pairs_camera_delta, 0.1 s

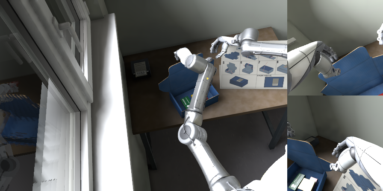R 412 -241 1696, -39 68 61, -39 -73 56, 30, tips 15 28 134, 25 74 135, 7 74 135, -11 74 132. L 223 -191 1628, 2 30 95, 42 87 -28, 34, tips 14 -26 134, 25 -76 135, 6 -76 135, -11 -77 131. Base. Camera 2373, -15 -55 -82

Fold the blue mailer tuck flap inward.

R: position x=+0 y=+0 z=+0 grip=-1 thumb thumb_x=+0 thumb_y=+0 thumb_z=+0 index index_x=+0 index_y=+0 index_z=+0 middle middle_x=+0 middle_y=+0 middle_z=+0 ring ring_x=+0 ring_y=+0 ring_z=+0 | L: position x=+1 y=+6 z=+8 grip=+1 thumb thumb_x=+0 thumb_y=+0 thumb_z=+0 middle middle_x=+0 middle_y=+0 middle_z=+0 | base forward=+0 left=+0 turn_left=+0.0
